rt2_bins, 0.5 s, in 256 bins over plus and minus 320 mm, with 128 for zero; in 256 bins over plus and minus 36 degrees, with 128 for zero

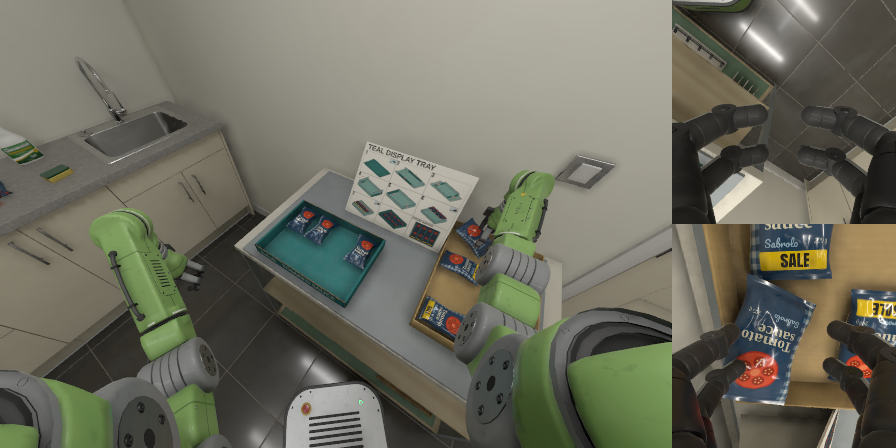R 544 -587 94, 6 -4 -100, -79 60 -7, 72, tips 18 -44 147, 18 44 147, -18 44 147, -18 -44 147. L 435 393 135, 0 0 -100, 0 100 0, 24, tips 19 20 131, 18 -20 131, -18 -20 131, -18 19 130. Base. Camera 111 -9 740, 64 -6 -76, -9 -100 0

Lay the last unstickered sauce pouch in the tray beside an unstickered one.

0 126 126 127 128 129 124 108 128 128 128 128 128 128 128 128 128 128 128 128 128 128 128 128 128 128 207 128 128 128 128 128 128 128 128 128 128 128 128 128 128 128
